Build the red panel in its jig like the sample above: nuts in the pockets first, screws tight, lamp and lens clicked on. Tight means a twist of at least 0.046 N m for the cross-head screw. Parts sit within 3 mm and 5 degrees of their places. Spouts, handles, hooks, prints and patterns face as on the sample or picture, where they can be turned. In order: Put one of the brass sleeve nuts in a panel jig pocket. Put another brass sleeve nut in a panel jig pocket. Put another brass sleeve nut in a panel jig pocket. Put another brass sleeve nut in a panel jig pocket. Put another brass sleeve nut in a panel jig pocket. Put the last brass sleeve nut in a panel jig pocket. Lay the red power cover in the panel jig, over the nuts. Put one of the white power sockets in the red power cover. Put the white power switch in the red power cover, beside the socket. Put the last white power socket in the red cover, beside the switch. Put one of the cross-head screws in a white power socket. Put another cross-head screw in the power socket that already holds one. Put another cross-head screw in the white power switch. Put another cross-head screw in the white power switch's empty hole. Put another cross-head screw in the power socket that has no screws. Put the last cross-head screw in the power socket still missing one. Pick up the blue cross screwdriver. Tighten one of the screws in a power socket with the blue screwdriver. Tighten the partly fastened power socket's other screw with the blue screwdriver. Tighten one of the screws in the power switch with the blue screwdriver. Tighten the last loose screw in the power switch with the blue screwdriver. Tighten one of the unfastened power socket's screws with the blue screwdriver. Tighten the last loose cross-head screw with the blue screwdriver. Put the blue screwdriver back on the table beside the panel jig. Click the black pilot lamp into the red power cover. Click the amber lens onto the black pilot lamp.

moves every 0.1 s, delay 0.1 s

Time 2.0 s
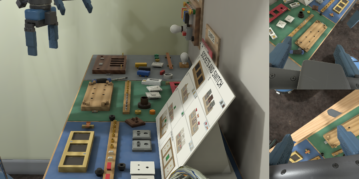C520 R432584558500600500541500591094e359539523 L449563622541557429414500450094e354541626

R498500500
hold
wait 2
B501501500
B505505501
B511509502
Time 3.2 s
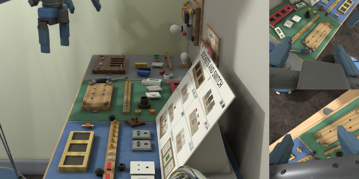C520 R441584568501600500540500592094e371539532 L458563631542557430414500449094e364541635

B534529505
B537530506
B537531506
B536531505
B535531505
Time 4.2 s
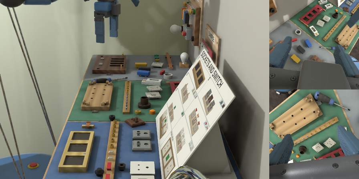C520 R479585604500600500536500593094e410539565 L493563668544557431416500445094e399541668

B516514502
B510509502
B505504501
hold
hold
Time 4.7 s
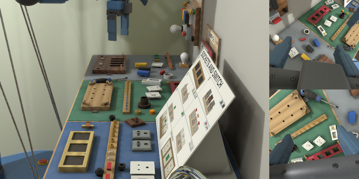C520 R487585612500600500535500594094e418539572 L501563676545557431417499445094e406541675

hold
hold
R501500501
hold
hold
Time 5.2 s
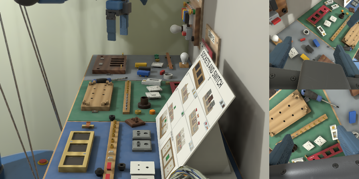C520 R487584611500600500535500594094e418539572 L500563676545557432417500445094e406541675

hold
hold
R500501500 L500501500
R500506500e500507500 L500507500e500507500
R500514500e500515500 L500514500e500515500
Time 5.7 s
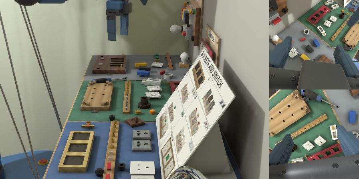C520 R487585611500600500535500594094e418539572 L500563676545557432417500445094e406541675

R500520500e500520500 L500519500e500520500
R500524500e500521500 L500523500e500520500
R500525500e499521500 L500525500e499520500
R499522500e499520500 L500522500e500520500
R499519500e500520500 L500519500e500520500
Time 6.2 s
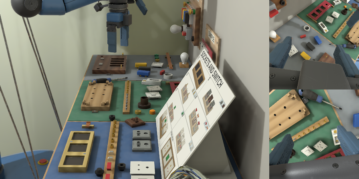C520 R487596611500600500535500594094e418549572 L500575676545557432417500445094e406551675

R500520500e500520500 L499520500e500520500
R500520500e500520500 L499520500e500520500
R500519500e500520500 L500520500e500520500
R500518500e500520500 L500519500e500520500
R500518500e500520500 L500518500e500520500
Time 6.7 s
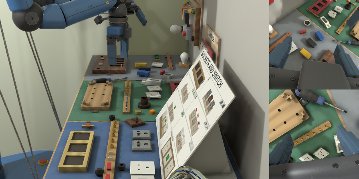C520 R487608611500600500535500594094e418560572 L500586676545557432417500445094e406562675

R500518500e500520500 L500518500e500520500
R500515500e501520500 L500515500e501520500
R500509500e501515500 L500508500e501515500
hold
hold
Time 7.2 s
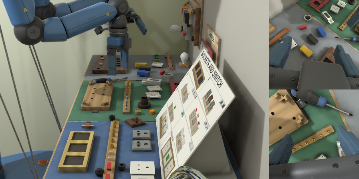C520 R487616611500600500535500594094e418571572 L500595676545557432417500445094e406573675

hold
hold
R503501504500500500460
R508502508500500500460
R514504514500501500460
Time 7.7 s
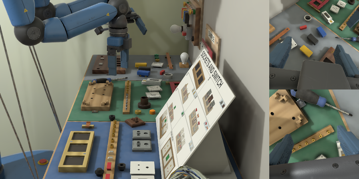C520 R487616612500600500535500594094e419570573 L500595676545557432417500445094e406572675

R516507517
R511509512500501500460
R505510505500500500460
R501506502500500500460
R500502500500500500469
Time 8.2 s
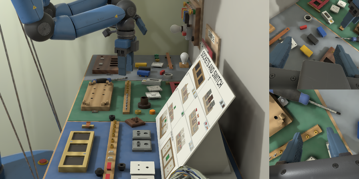C520 R493620618500600500536500593045e425568577 L501595676545557432417500445094e406573675

R500500500
hold
hold
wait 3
R501499499
hold
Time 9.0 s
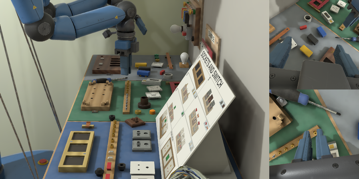C520 R493621619500600500536500593014e425568577 L500595676545557432417500445094e406573675

hold
hold
R499508501
R499515502
R499516502
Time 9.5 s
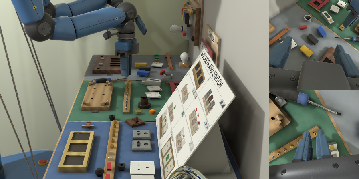C520 R493623619500600500536501593014e425568577 L500595676545557432417500445094e406572675

R500512501501500499500
R500509500
R500506499500500500500
R500503500
hold
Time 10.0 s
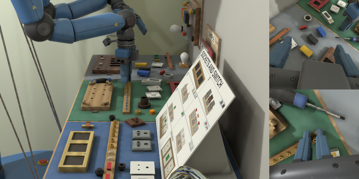C520 R493629619500600500536500593014e425568577 L500595676545557432417500445094e406573675

hold
R499500500500500500486
hold
hold
R500499500
hold
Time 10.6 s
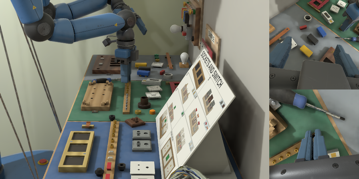C520 R493629619500600500536500593007e425568577 L500595676545557432417500445094e406573675

hold
R500490500
R499481499500499500500
R494481495500491500500
R488485490500483500500
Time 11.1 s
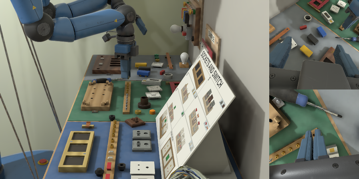C520 R493623619500600500534500594007e425568577 L500595676545557432417500445094e406572675

R483492486500475501500
R479499484500470501500
R478501483500468500500
R478501482500467500500
R478502482500467500500
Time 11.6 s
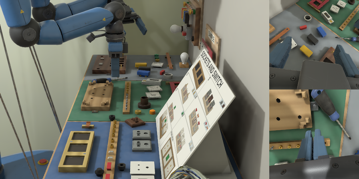C520 R483621610500600501482499598007e415571571 L500595676545557432417500445094e406573675

R479502483499468500500
R483501486499474500500
R487501490500482501500
R493501495500490501500
hold
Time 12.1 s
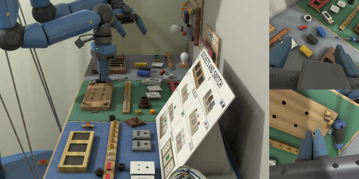C520 R473622602500600500438500579007e404573564 L500595676545557432417500445094e406572675

hold
hold
hold
R500507500
R500513500
R500511500
